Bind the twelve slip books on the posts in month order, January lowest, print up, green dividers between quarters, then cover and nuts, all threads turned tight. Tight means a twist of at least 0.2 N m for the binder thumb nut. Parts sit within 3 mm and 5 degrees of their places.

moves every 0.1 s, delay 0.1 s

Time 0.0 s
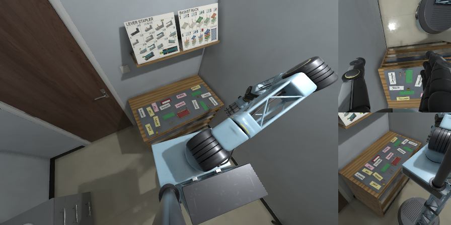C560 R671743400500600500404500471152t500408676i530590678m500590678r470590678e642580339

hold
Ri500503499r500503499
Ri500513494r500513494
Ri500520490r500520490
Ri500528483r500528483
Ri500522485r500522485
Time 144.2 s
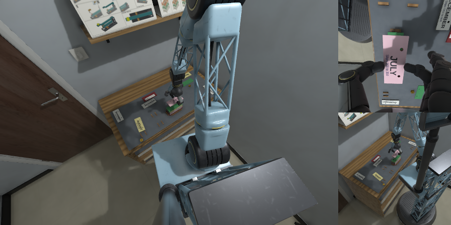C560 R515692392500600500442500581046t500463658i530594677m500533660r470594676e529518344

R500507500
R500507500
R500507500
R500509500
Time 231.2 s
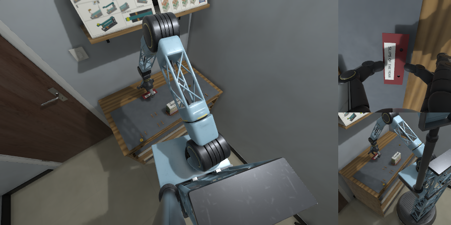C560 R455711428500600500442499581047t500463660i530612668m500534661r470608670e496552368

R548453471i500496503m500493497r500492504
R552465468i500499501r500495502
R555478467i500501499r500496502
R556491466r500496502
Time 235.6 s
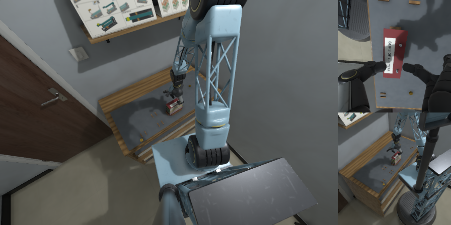C560 R517694395500600500437500577040t500467659i530622659m500530661r470622658e533521348

R531501550500477500500t500504500
R533501554500475500500t500504500m500499500r500501499
R534502555500475500500t500505499i500497503m500496498r500497503
R533506555500475500500t500503500i500501500m500499500r500501500
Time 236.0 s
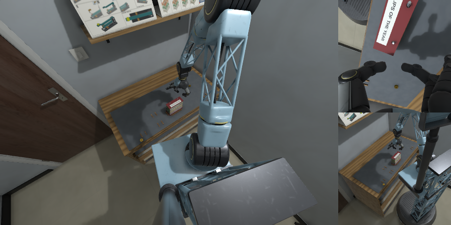C560 R529694415500600500415500553035t500468658i530624657m500526660r470624657e546527357

R533512554501474500500t500501500m500498500
R533520554501474500500t500502499i500498502m500496499r500498501
R533526554501475500500t500502500i500500499m500501500r500501499
R532530554501475501500
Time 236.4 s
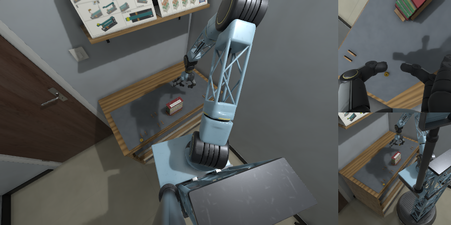C560 R545701442500600499401501512028t500471657i530623659m500523659r470621660e565546372

R530531551501476501500i500503497
R526527542501480500500i500503497
R519522532502485500500i500503497
R510513519502491500500i500503497
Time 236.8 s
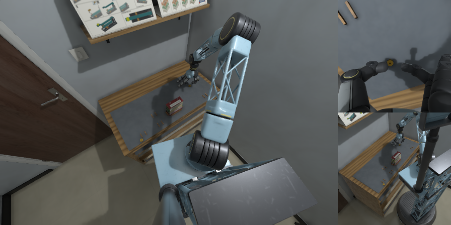C560 R556712460500600498402499482030t500472658i530621661m500525660r470623658e574562380

R504506508i500503497
Ri500503497
R499500500501500499500
Ri500506494
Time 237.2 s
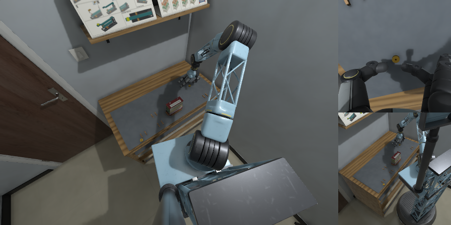C560 R559715466500600500403500474030t500472658i530618663m500525660r470623658e577568383

hold
hold
hold
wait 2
R498508502
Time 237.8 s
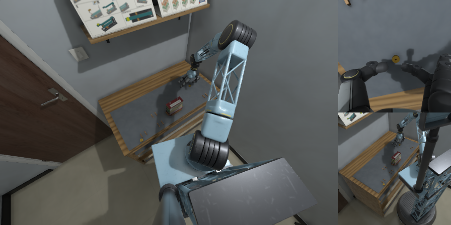C560 R559715466500600500403500474030t500472658i530619662m500525660r470623658e576567383

R496518504
R496524504
R498522502
R500514500
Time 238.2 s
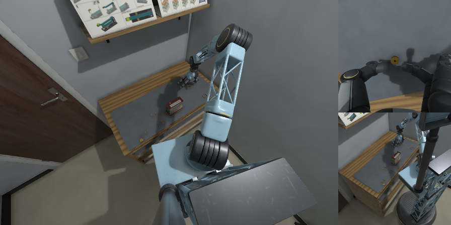C560 R558723467500600500403500474030t500472658i530619662m500525660r470623658e575574386

R500507499t500502500m500499500
R500503500t500505500m500495500
R500503500t500508500m500492500
Rt500510500m500490500
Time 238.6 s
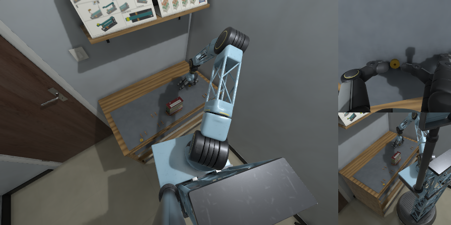C560 R558726467500600500403500474027t500474658i530619662m500524660r470623658e575575387

Rt500500499i500505496m500498499r500500499
Rt500500498i500502499m500497497r500497503
Ri500498502m500497497r500495505
R500499500t500503499i500495504m500496499r500495504
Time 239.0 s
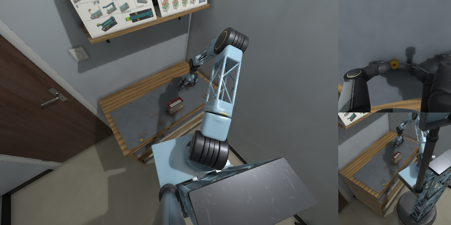C560 R558726467500600500403500474019t500477658i530620661m500519659r470620661e575575387

R500495500i500494505r500495504
R499487500i500495504r500496503
R498471497t500504498i500495504m500495498r500497502
R495457492500501500500i500495503r500497502e503468484
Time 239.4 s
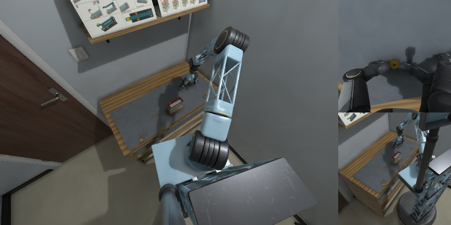C560 R557724467500600500403500474018t500478658i530615665m500519660r470613666e575574386

R489448480500503500500i500496503r500498501e499457477
R483447469499505500500i500497502m500494497r500499500e494450471
R476449459499507500500i500495503e501451467
R473451453499508500500i500498502r500503498e502452464
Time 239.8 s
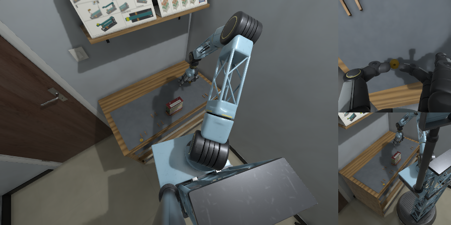C560 R552701457501600501402501479018t500478658i530609669m500519660r470604673e575551373

R472459449499508501500i500497501
R468468445499509501500i500497502
R466480442499510500500i500495502
R467491442499510500500i500495503
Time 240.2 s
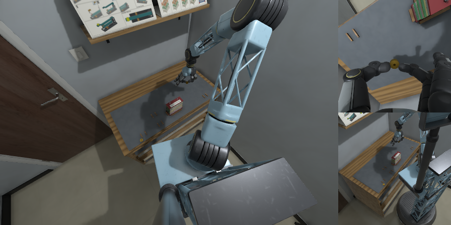C560 R540685435500600501400501492018t500478658i530605672m500519660r470605672e568531358

R467498443498509500500
R468501443498509501500i500496502r500503498
R472500450499508501500i500498501
R478499460499506500500
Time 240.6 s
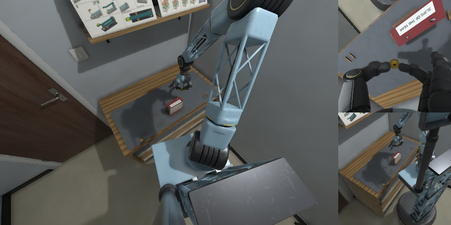C560 R527684413500600501400500504018t500478658i530600674m500519660r470605672e559523350

R485500474499504500500i500498500
R492501487
R498500495499501500500
Ri500498501
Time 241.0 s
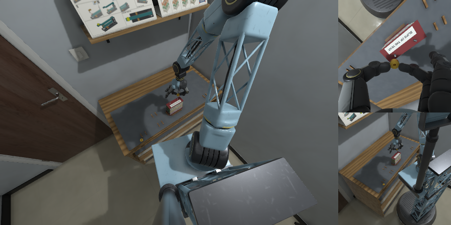C560 R521684401500600501401500511018t500478658i530597675m500519660r470605672e553519346

hold
hold
hold
hold
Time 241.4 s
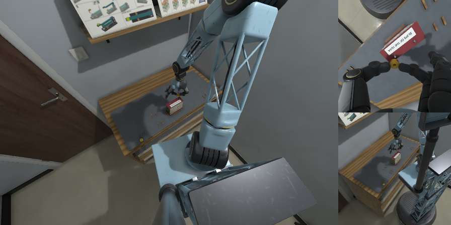C560 R521684401501600500401501511018t500478658i530595676m500519660r470605672e553519346

hold
R500508500
R500515500
R499518500
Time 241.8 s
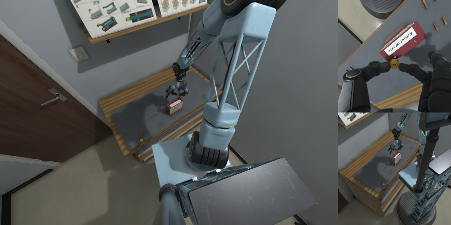C560 R520687401500600500401500511018t500478658i530595676m500519660r470605672e553520347

R500517500
R500512500
R500507500
R500505500
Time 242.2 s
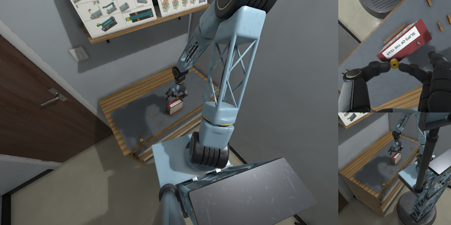C560 R520693401500600500401500511018t500478658i530595676m500519660r470605672e551524352

R501505499
R500505500
R500505500
hold
